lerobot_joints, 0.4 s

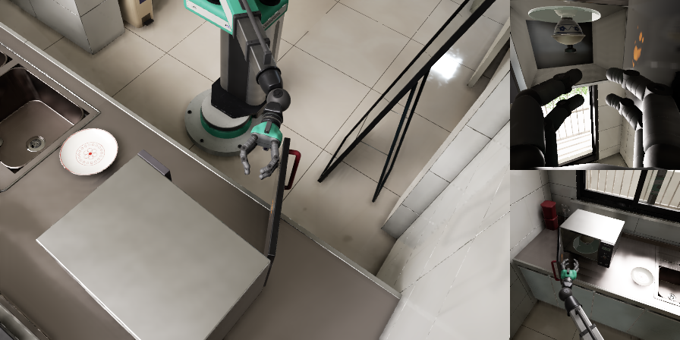R joints -53 102 92 -79 -34 -9, 686 621 176, 94 33 -11, -33 94 0, 27, tips 18 -22 146, 18 21 147, -18 21 146, -18 -22 147. Torso joints 693. Camera 1236 927 1210, -45 -25 -85, -59 81 7
{"j1.pos": -53.1, "j2.pos": 102.5, "j3.pos": 92.4, "j4.pos": -78.8, "j5.pos": -34.2, "j6.pos": -9.3, "grip.pos": 22, "thumb_x.pos": 18.3, "thumb_y.pos": -22.1, "thumb_z.pos": 146.1, "index_x.pos": 18.4, "index_y.pos": 21.4, "index_z.pos": 146.5, "middle_x.pos": -18.4, "middle_y.pos": 21.5, "middle_z.pos": 146.5, "ring_x.pos": -18.4, "ring_y.pos": -22.4, "ring_z.pos": 146.8, "t1.pos": 693.3}

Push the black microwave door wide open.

{"j1.pos": -59.1, "j2.pos": 119.3, "j3.pos": 109.5, "j4.pos": -81.1, "j5.pos": -45.2, "j6.pos": -6.2, "grip.pos": 22, "thumb_x.pos": 18.4, "thumb_y.pos": -22.1, "thumb_z.pos": 146.0, "index_x.pos": 18.4, "index_y.pos": 21.7, "index_z.pos": 146.6, "middle_x.pos": -18.4, "middle_y.pos": 21.9, "middle_z.pos": 146.2, "ring_x.pos": -18.4, "ring_y.pos": -22.9, "ring_z.pos": 146.3, "t1.pos": 693.4}
